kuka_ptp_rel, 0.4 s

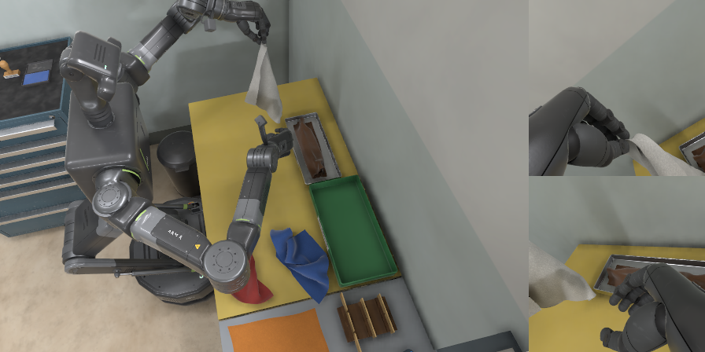R joints 100 47 -96 113 -102 32 -91, 490 -6 150, -20 78 -59, 98 12 -17, 30, tips 15 24 125, 21 69 125, 4 69 125, -12 69 122, -28 71 109. L joints 107 40 -52 111 60 -103 55, 511 165 382, 34 -2 -94, -94 3 -34, 0, tips 15 -40 125, 22 -52 126, 4 -51 125, -12 -47 121, -27 -48 110. Torso joints 211. Base. Camera 358 -688 1037, 7 51 -86, 97 -23 -6

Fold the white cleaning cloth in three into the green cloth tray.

R: PTP_REL {A1 -10.45, A2 -3.51, A3 4.35, A4 -1.84, A5 -5.74, A6 -13.04, A7 8.41}
